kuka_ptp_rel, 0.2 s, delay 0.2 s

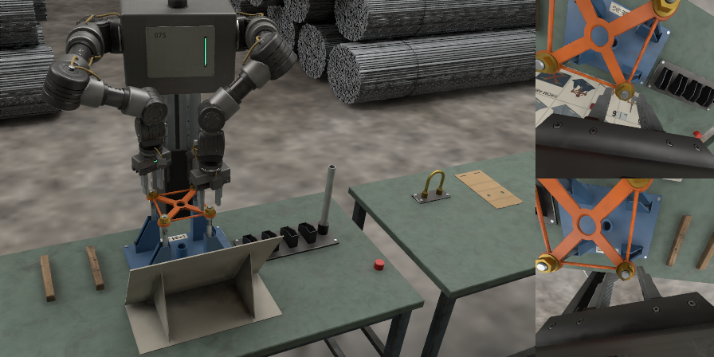R joints 91 14 -113 122 -70 -11 165, 386 -118 247, 0 0 -100, 51 -86 0, 42. L joints 103 -3 -132 94 -47 10 -155, 496 42 247, 0 -1 -100, -33 94 0, 44. Torso joints 916. Base. Camera 1871 -168 1230, -81 23 -54, 23 97 7

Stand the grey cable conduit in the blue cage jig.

R: PTP_REL {A1 2.79, A2 7.33, A3 -0.31, A4 1.67, A5 -0.21, A6 2.20, A7 -5.73}
L: PTP_REL {A1 -0.11, A2 7.91, A3 2.14, A4 6.81, A5 -3.77, A6 -3.86, A7 9.81}
L: GRIP(52.3)
